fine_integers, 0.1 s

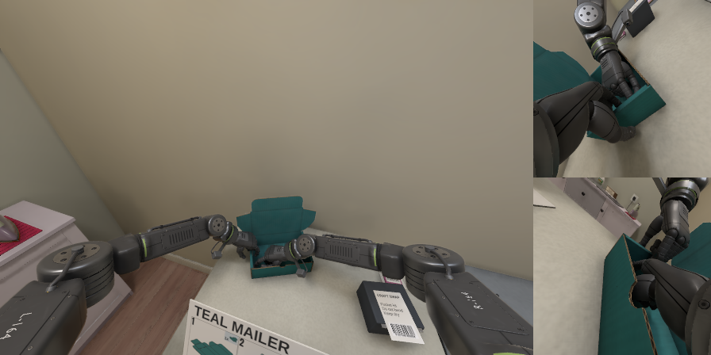R 502 -56 797, -1 21 -98, 36 91 19, 0, tips 28 66 79, 23 93 102, 5 34 54, -8 31 50, -18 32 46. L 531 13 845, 2 -6 -100, -6 100 -6, 18, tips 13 -17 104, 13 -61 105, 6 -35 58, -8 -34 56, -18 -33 50. Base. Camera 135 -10 1450, 83 -8 -55, -10 -100 0
50207,-5601,79700,-5667,-30220,-3155,0,2756,6558,7926,2344,9292,10194,476,3408,5386,-819,3114,4966,-1848,3166,4600,53143,1346,84510,-950,31227,-946,1820,1291,-1733,10415,1273,-6107,10534,562,-3518,5812,-839,-3357,5556,-1816,-3266,5041,0,0,0

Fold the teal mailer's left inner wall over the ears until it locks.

50242,-5632,78827,-5601,-30200,-2656,0,2756,6551,7923,2337,8205,10490,476,3335,5366,-817,3134,5025,-1836,3168,4590,53134,1618,85451,-956,31392,-736,1859,1274,-1732,10415,1268,-6116,10536,462,-3718,6712,-843,-3353,5547,-1797,-3260,5045,0,-1,2
